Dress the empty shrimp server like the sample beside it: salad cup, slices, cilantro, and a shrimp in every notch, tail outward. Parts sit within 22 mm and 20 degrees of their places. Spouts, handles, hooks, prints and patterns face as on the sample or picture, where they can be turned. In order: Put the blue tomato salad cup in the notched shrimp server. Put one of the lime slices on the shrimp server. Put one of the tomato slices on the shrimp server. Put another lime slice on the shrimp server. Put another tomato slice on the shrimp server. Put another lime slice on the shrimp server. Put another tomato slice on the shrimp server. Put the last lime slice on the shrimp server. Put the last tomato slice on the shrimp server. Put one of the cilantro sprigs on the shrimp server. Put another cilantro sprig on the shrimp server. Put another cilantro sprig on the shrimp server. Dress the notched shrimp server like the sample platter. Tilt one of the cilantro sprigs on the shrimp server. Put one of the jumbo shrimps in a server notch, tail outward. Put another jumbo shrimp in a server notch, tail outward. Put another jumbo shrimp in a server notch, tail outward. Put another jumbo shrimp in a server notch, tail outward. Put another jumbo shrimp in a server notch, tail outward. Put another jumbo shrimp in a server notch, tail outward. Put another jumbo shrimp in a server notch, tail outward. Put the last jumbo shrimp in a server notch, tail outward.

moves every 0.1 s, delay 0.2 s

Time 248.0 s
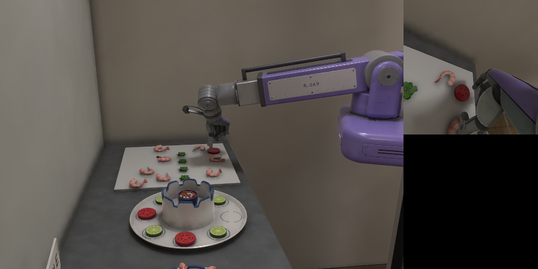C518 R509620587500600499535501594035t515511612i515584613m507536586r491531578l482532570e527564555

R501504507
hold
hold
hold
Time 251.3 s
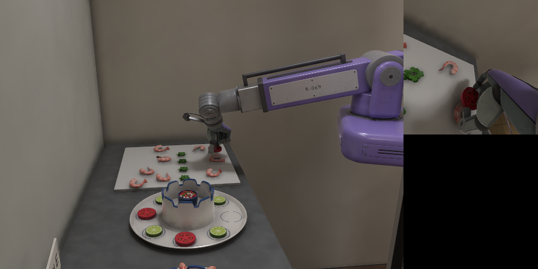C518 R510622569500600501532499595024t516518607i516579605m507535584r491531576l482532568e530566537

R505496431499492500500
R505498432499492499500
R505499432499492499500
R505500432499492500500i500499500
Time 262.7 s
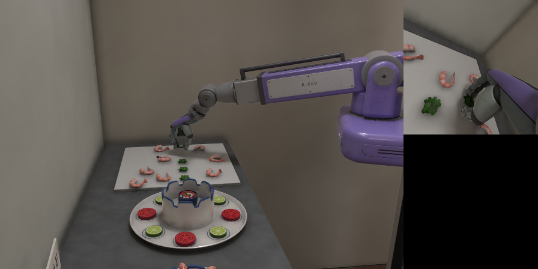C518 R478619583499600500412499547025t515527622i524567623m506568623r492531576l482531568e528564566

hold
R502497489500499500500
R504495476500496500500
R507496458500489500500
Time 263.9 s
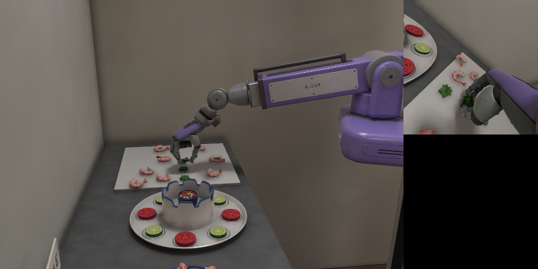C518 R485618536500600501402500481025t515527622i524567623m506568623r492531576l482531569e536563542

R510501436499468500500
R509503442499473499500
R507506451498480499500
R505510466498486500500
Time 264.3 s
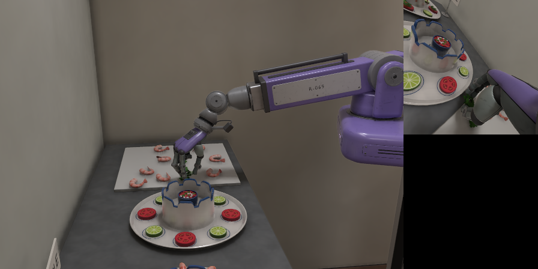C518 R488618511500600502419501442025t515527622i524567623m506568623r492531576l482531569e534563530

R504514480499491500500
R502512491
R501508497
hold
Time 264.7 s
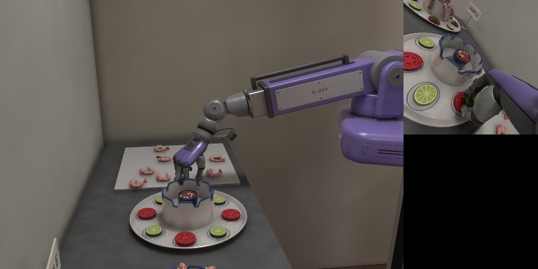C518 R490623501500600501428501431025t515527622i524567623m506568623r492531576l482531569e532567525

R501501501
hold
hold
hold
Ri500501500m500501500r500500501
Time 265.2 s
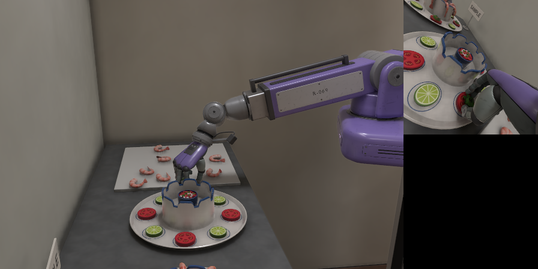C518 R490624501500600500428500431025t515527622i524567623m506568623r492531576l482531569e532568525

Rt500497500i500504500m500504500l500501502
Rt500494500i500507500m500507500
Rt500493500i500507500m500507500r500501501
Ri500505500
hold
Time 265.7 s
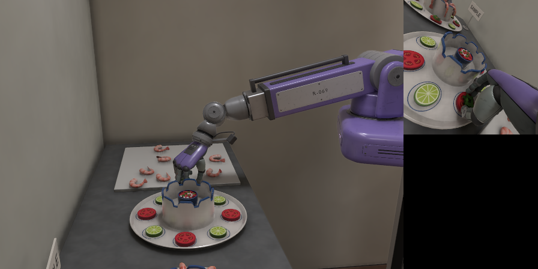C518 R490624501500600500428500431034t515523622i524572623m506573623r492531577l482532570e532568525

hold
hold
hold
hold
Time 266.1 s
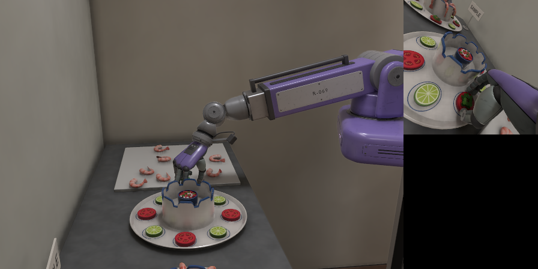C518 R490624501500600500428500431041t515520622i524575623m506576623r492532578l482532570e532568525

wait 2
R500498501
R501496501
R501490501
R501484501
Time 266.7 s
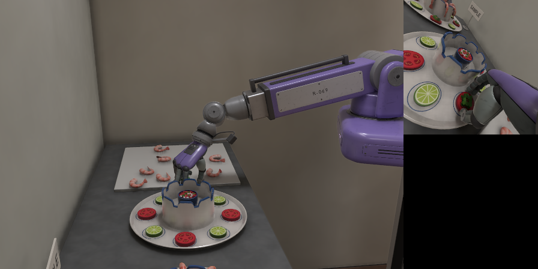C518 R490624501500600500428500431041t515520622i524575623m506576623r492532578l482532570e532568525

R501481501
R501481501
R501486501
hold
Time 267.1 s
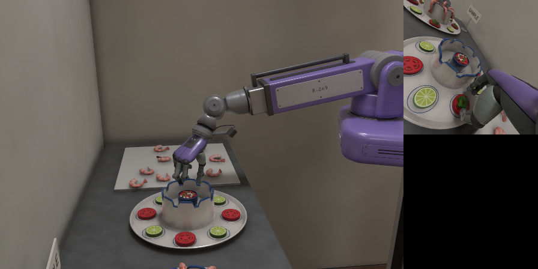C518 R490617501500600500428500431041t515520622i524575623m506576623r492532578l482532570e532563525

hold
hold
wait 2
R500492507m500499500
R498486516500501500500
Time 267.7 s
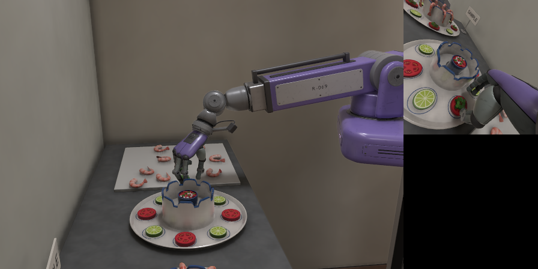C518 R490616501500600500428500431041t515520622i524575623m506576623r492532578l482532570e532561525

R495487534500504500500
R493494549499507500500
R491500561499511500500
R490504566500513501500
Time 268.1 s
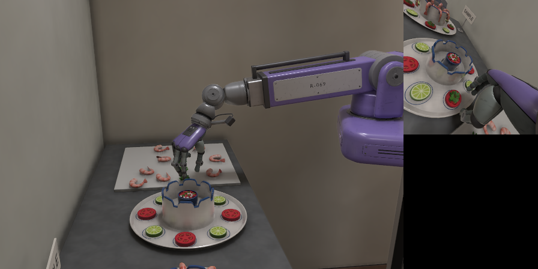C518 R488612515500600499423500436040t515520622i524575623m506575623r492532578l482532570e532558533

R490506568501515501500
R490506567501515501500
R491506565500514500500
R491507563500513500500
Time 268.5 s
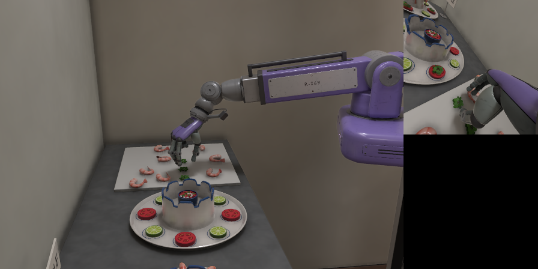C518 R484614538499600499414499450040t515520622i524575623m506575623r492532578l482532570e531560551

R492507556501511500500
R493506545501508500500
R495506533501505500500
R497506522501503500500
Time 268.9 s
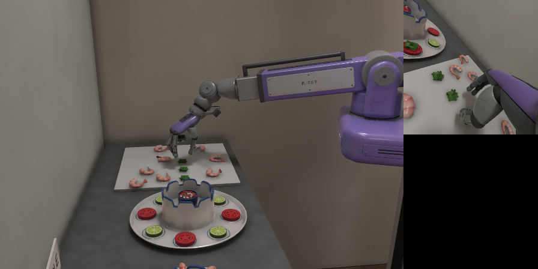C518 R480617559499600499407499463040t515520622i524575623m506575623r492532578l482532570e529563566

R499504512
hold
hold
hold
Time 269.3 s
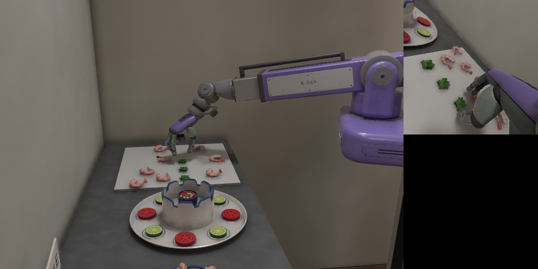C518 R479619566499600500406499465040t515520622i524575623m506575623r492532578l482532570e528564570

hold
hold
R502508500500501501500
R502517500
R502521500
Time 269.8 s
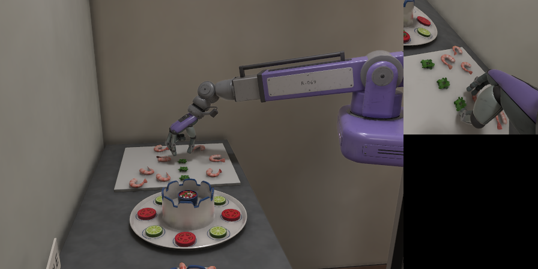C518 R479621565499600500406499466040t515520622i524575623m506575623r492532578l482532570e528565570

R501517500
R501509500
hold
hold
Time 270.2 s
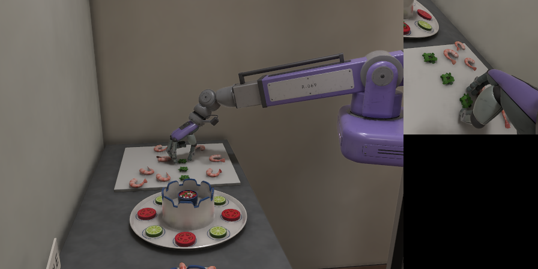C518 R480626565499600500406499466040t515520622i524575623m506575623r492532578l482532570e528571570

Rt500502500i500498500m500499500
Rt500505500i500494500m500496500
Rm500496500
Rt500505500i500495500m500496500
Rt500504500i500497500m500496500
Rt500501500m501500500r500499499l501500500
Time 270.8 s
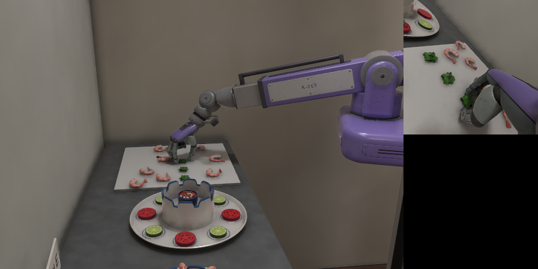C518 R480626565499600500406499466031t515524622i524570623m506571623r492532578l482532570e528571570

Rt500501500i500498500m501500500r500499498l501500499
Rt500501500m500499500
Rm500499500r500499498
Rt500502500
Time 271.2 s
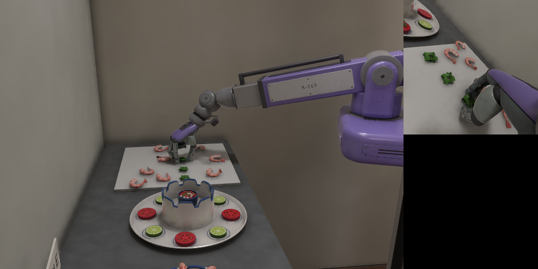C518 R480626565499600500406499466029t515525622i524568623m507570623r492531577l482532570e528571570

Rm500499500l500500499
hold
hold
Rl501500500
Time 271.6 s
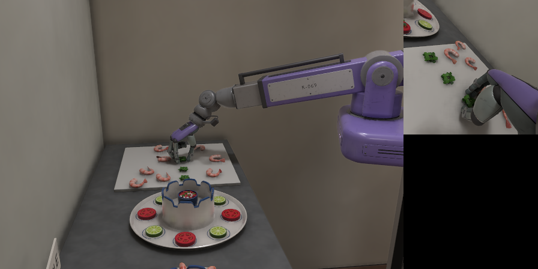C518 R480626565499600500406499466027t515526622i524567623m507568623r492531576l482532568e528571570

hold
hold
Rl500500501
hold
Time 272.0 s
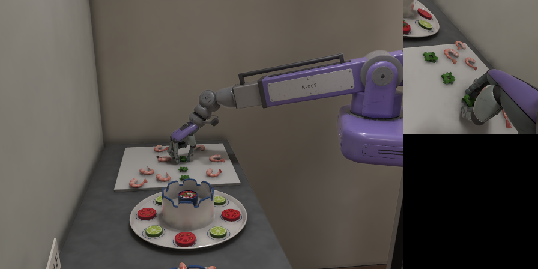C518 R480626565499600500406499466026t515526622i524567623m507568623r492530576l482532568e528571570

hold
R501497500
R500494500
R500488500
R501484501
R501483501
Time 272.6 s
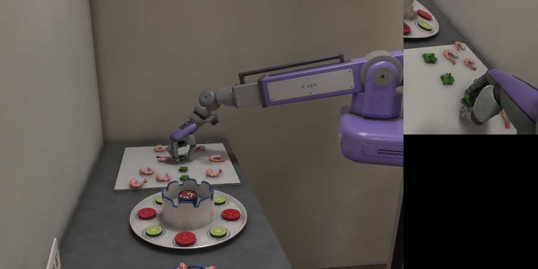C518 R479624565499600500406499466026t515527622i524567623m507568623r492530576l482532569e528569570

R501484501
R501490500
hold
hold
